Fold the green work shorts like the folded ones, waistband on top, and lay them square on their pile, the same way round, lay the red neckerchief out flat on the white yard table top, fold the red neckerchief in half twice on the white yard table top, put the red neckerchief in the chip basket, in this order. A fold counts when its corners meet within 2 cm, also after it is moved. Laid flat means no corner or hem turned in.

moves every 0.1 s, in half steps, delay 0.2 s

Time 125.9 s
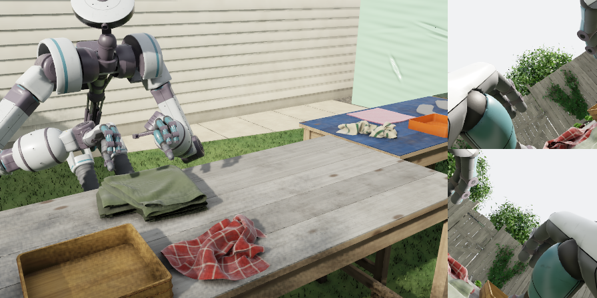C519 R410606544535549421536415463057t522519653i530596654m505596654e267626590 L454605563534550420486587548056t521481653i530404655m506403654e458660718

hold
B499501500
B500500500
B503499500
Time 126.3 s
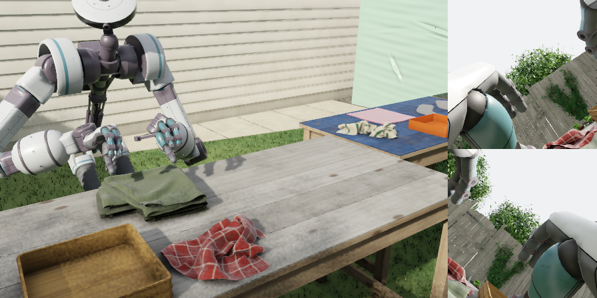C519 R412605539535549420536414463057t522519653i530596654m505596654e270626583 L455604558534550420486587548056t521481653i530404655m506403654e463660709

B505499500
B506499500
B507499499
B507498499
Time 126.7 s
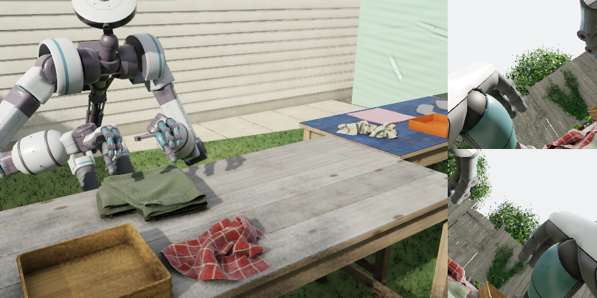C519 R412605538535549420536414463057t522519653i530596654m505596654e270626583 L456604557534550420486587548056t521481653i530404655m506403654e463660709

B508498499
B508498500
B509498499
B510498499
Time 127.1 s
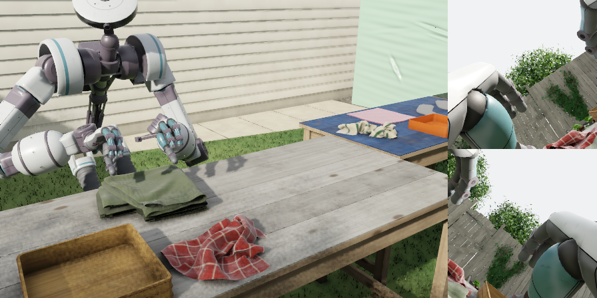C519 R413605535535549420536414463057t522519653i530596654m505596654e271626580 L457604554534549420487587548056t521481653i530404655m506403654e464660706

B511498499
B511498499
B511498499
B511497499
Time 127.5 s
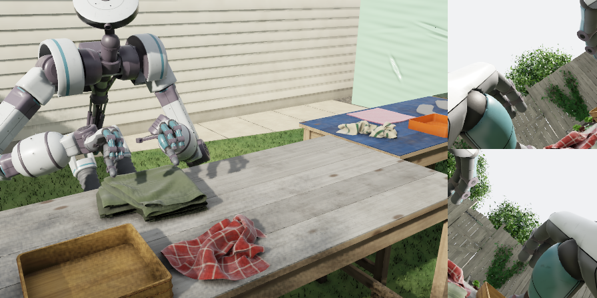C519 R415605531535549420536414463057t522519653i530596654m505596654e273626577 L459604550534549420487587548056t521481653i530404655m506403654e466660702

B511497499
B511497499
B511498499
B511498499
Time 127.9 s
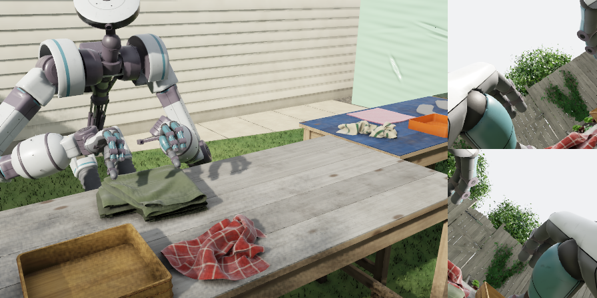C519 R416605527535549420536414463057t522519653i530596654m505596654e274626573 L460604546533549420487587548056t521481653i530404655m506403654e468660698

B511498499
B511498499
B511498499
B511498499
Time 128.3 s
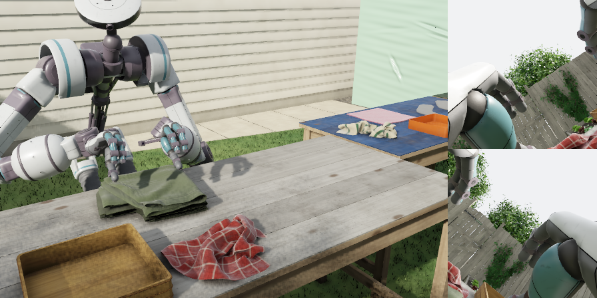C519 R418605523534549420536414463057t522519653i530596654m505596654e276626569 L462604541533549420487587548056t521481653i530404655m506403654e470660693

B510498499
B509498499
B508498499
B507498499
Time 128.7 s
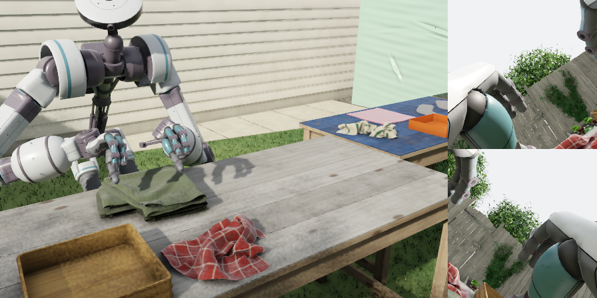C519 R420605519534549420536414463057t522519653i530596654m505596654e278626566 L463604537533550420487587548056t521481653i530404655m506403654e472660689

B507498499
B506499500
B505499500
B504499500
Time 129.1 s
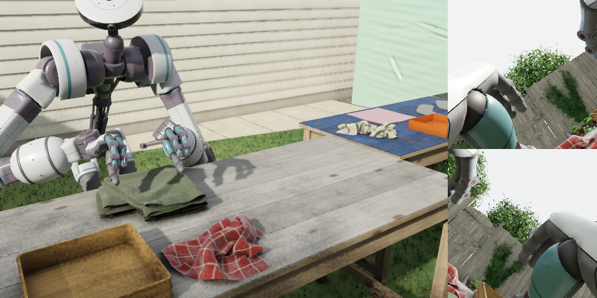C519 R420605516534549420535414463057t522519653i530596654m505596654e279626563 L464604534533549419487587548056t521481653i530404655m506403654e473660686

B503499499
B502500499
hold
hold
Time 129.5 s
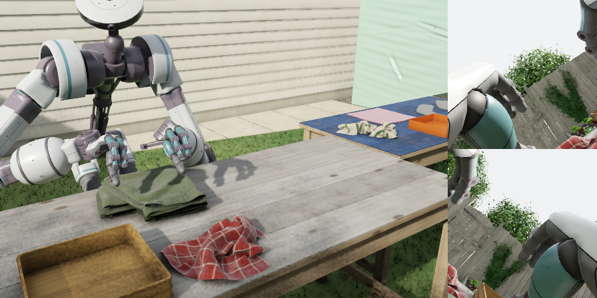C519 R421605515534549420535414462057t522519653i530596654m505596654e279626562 L465604533533549419487587548056t521481653i530404655m506403654e474660684

hold
hold
hold
hold
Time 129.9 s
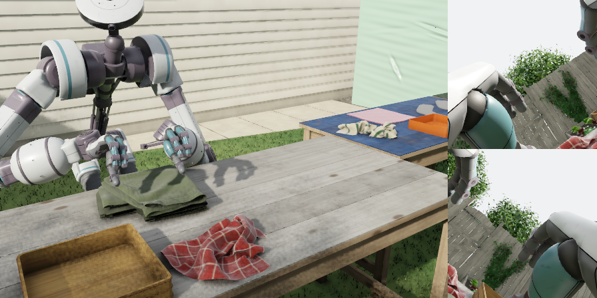C519 R421605515534549420535414462057t522519653i530596654m505596654e279626562 L465604533532549419487587548056t521481653i530404655m506403654e474660684

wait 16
Le532486500
Le563470498
Le581460496
Le579456495
